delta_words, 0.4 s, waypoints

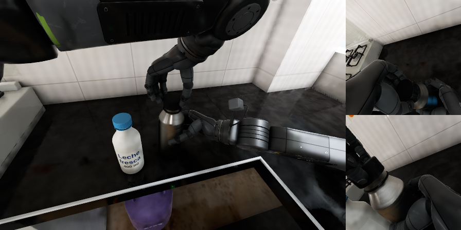R 1 314 322, -92 36 -17, -18 0 98, 64, tips 15 2 125, 21 80 125, 4 81 126, -13 82 121, -27 78 109. L 6 196 316, 3 100 0, 78 -2 -63, 42, tips 15 -18 124, 21 -76 125, 3 -74 126, -12 -68 122, -27 -71 109. Camera 407, 2 62 78, 100 -3 0

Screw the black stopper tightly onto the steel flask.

R right 0 tipaway 0 close 15t501531498i499483497m500491498r500496500l500500500 L down 4 tipnear 1 ccw 1 tipright 2 close 15t501478496i499513498m501510498r500500500l500500500
